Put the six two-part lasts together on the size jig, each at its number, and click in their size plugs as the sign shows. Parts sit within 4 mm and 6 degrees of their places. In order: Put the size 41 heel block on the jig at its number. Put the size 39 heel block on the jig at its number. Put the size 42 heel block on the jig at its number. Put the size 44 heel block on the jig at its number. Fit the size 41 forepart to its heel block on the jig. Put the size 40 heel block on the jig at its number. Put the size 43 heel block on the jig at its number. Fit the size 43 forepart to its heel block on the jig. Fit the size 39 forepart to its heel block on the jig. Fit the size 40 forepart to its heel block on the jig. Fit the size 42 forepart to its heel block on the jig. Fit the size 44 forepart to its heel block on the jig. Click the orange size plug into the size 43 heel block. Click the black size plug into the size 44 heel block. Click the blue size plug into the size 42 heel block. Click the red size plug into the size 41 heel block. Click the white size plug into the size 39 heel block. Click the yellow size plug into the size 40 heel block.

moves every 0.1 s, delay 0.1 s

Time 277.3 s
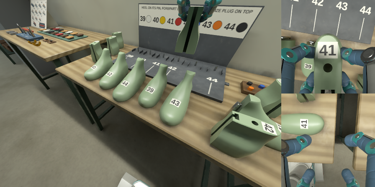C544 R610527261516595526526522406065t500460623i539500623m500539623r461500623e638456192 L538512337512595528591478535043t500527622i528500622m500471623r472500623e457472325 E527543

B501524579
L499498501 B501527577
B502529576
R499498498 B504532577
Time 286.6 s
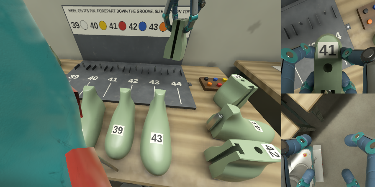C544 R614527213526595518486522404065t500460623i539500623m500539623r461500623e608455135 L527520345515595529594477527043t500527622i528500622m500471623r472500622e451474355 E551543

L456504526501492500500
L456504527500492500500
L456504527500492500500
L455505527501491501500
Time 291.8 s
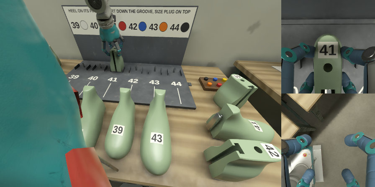C544 R614527213526595518486522404065t500460623i539500623m500539623r461500623e608455135 L468554380503594535578476558048t500530623i531500623m500469623r469500623e409464343 E551543

Lt500503500i503500500m500497500r497500500
Lt500509500i509500500m500491500r491500500
Lt500509500m500490500r490500500
Lt500506500m500493500r494500500
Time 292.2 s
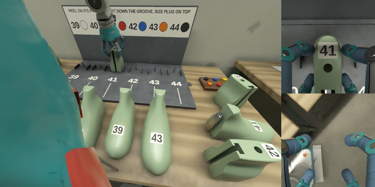C544 R614527213526595518486522404065t500460623i539500623m500539623r461500623e608455135 L468554380503594535578476558062t500538623i537500623m500462623r463500623e409464343 E551543

Lm500498500
L500497499
L500487499
L502475498
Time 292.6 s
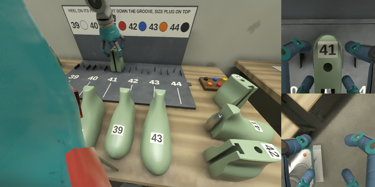C544 R614527213526595518486522404065t500460623i539500623m500539623r461500623e608455135 L469550380503594535578475558066t500540623i540500623m500460623r460500623e409463342 E551543

L510465494500499500500
L520461489t500501500i501500500m500499500r499500500
L532469483500498501500e512502508
L540481478500497501500
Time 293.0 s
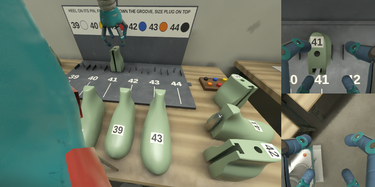C544 R614527213526595518486522404065t500460623i539500623m500539623r461500623e608455135 L477537376502594535576476560067t500540623i540500623m500460623r460500623e411459343 E551543

L545490477500498500500
L546496475500498500500
L545498475500497500500
L546498475500497500500
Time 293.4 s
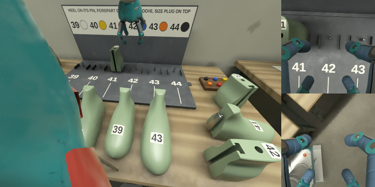C544 R614527213526595518486522404065t500460623i539500623m500539623r461500623e608455135 L497535365501594535574476563068t500540623i540500623m500459623r460500623e426471351 E551543

L547498475500498500500
L546498475500498500500
L546498475500497500500
L546498475501497500500
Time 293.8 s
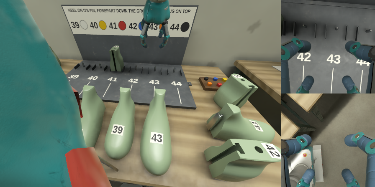C544 R614527213526595518486522404065t500460623i539500623m500539623r461500623e608455135 L518534354499594535572476566068t500540623i540500623m500459623r459500623e449481354 E551543

L546498475501498500500
L545498475500498499500
L545498475500497499500e550503488
L546498475e553492485
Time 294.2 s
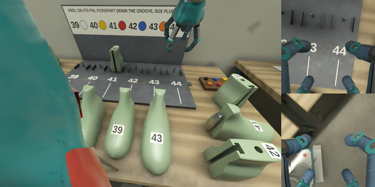C544 R614527213526595518486522404065t500460623i539500623m500539623r461500623e608455135 L539534344498593536569475568068t500540623i540500623m500459623r459500623e473485351 E551543

L545498475500498500500e550492482
L545498475500497500500
L545498475
L545498475501498499500
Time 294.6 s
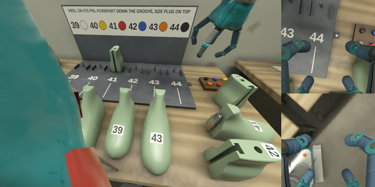C544 R614527213526595518486522404065t500460623i539500623m500539623r461500623e608455135 L562534332496593536566476571068t500540623i540500623m500459623r459500623e495483341 E551543

L545500475501497499500
L544504475
L539514478500498499500
L533524482500498499500
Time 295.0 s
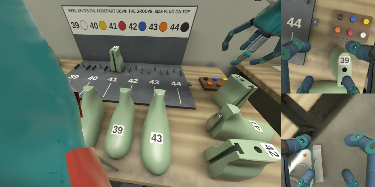C544 R614527213526595518486522404065t500460623i539500623m500539623r461500623e608455135 L579537323495593536563475573068t500540623i540500623m500459623r459500623e512484324 E551543

L520527490
L508524496
L501514499
hold
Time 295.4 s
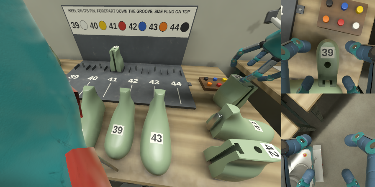C544 R614527213526595518486522404065t500460623i539500623m500539623r461500623e608455135 L584548320495593536563475574068t500540623i540500623m500459623r459500623e517488316 E551543

hold
hold
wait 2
L498499500
hold
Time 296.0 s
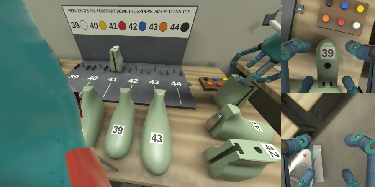C544 R614527213526595518486522404065t500460623i539500623m500539623r461500623e608455135 L584548320495593536563475574068t500540623i540500623m500459623r459500623e517488317 E551543

hold
hold
L500503495
L500509491t500496500i496500500m500504500r504500500
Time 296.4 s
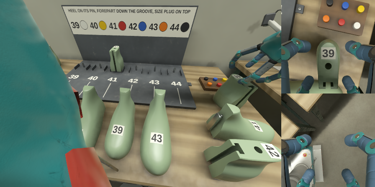C544 R614527213526595518486522404065t500460623i539500623m500539623r461500623e608455135 L584549319495593536563475574068t500540623i540500623m500459623r459500623e517489316 E551543

L500515492t500489500i488500500m500512500r512500500
L500519496
L499517499t500489500i488500500m500512500r512500500
L499512499t500489500i489500500m500512500r506500500
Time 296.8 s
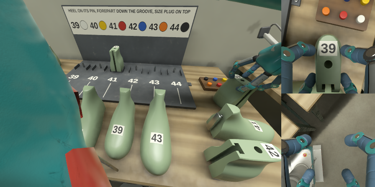C544 R614527213526595518486522404065t500460623i539500623m500539623r461500623e608455135 L584557317495593536563475573048t500530623i530500623m500469623r470500623e517493313 E551543

L499507499t500490497i486500495m500515495r515500495
Lt500479490i470500484m500530484r530500485
Lt500471482i460500472m500541472r540500473
Li461500474m500540474r539500475
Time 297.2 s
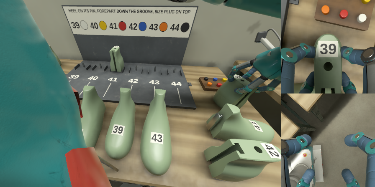C544 R614527213526595518486522404065t500460623i539500623m500539623r461500623e608455135 L584557317496593536563474573043t500528622i528500622m500471622r472500622e518493313 E551543

Lt500472484i462500475m500539475
Lt500473485
hold
hold
L498488500
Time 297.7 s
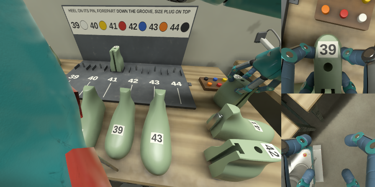C544 R614527213526595518486522404065t500460623i539500623m500539623r461500623e608455135 L584557318495593536563475573043t500528622i528500622m500471622r472500622e518493313 E551543

L497472501
L493456506
L486449509
L477452515500501500500
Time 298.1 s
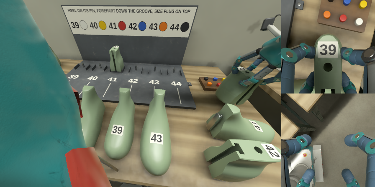C544 R614527213526595518486522404065t500460623i539500623m500539623r461500623e608455135 L582545319495593536563475574043t500528622i528500622m500471622r472500622e514486321 E551543

L469460520
L462469526500502500500
L458478528e463483537
L454486528500502501500
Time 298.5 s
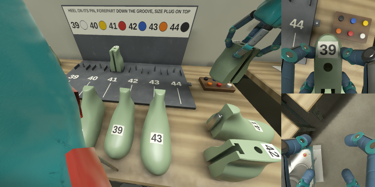C544 R614527213526595518486522404065t500460623i539500623m500539623r461500623e608455135 L565529330497593536565475572043t500528622i528500622m500471622r472500622e500478338 E551543

L454490527
L453492527500501500500
L453492527500502500500
L452492526
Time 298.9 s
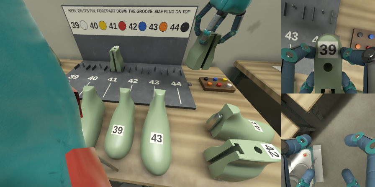C544 R614527213526595518486522404065t500460623i539500623m500539623r461500623e608455135 L548526341498593536566474570043t500528622i528500622m500471622r472500622e479475350 E551543

L451492525500502501500
L452492524500502500500
L451492524500501500500
L450492523500501500500
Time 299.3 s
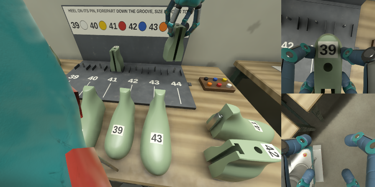C544 R614527213526595518486522404065t500460623i539500623m500539623r461500623e608455135 L526524352498593536569475568043t500528622i528500622m500471622r472500622e455471355 E551543

L450492521500502500500
L450492521500502500500
L450492520500502501500
L449491520
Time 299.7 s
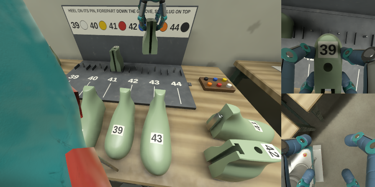C544 R614527213526595518486522404065t500460623i539500623m500539623r461500623e608455135 L504521362499593536571475566043t500528622i528500622m500471622r472500622e431464352 E551543

L449492519500501500500
L449492518500502500500
L448492517500502500500
L448492516500502500500
